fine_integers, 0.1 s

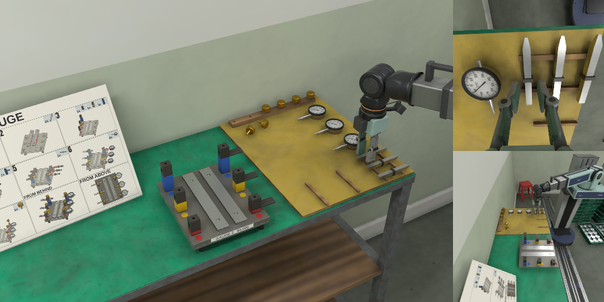R 253 -534 33, 0 0 -100, -1 100 0, 28. Base. Camera 1103 341 926, -35 -72 -60, -89 45 -3
25314,-53352,3267,126,-31410,11,2799,0,0,0

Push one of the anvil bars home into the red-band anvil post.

25322,-53334,3230,127,-31410,12,0,8,-2,0
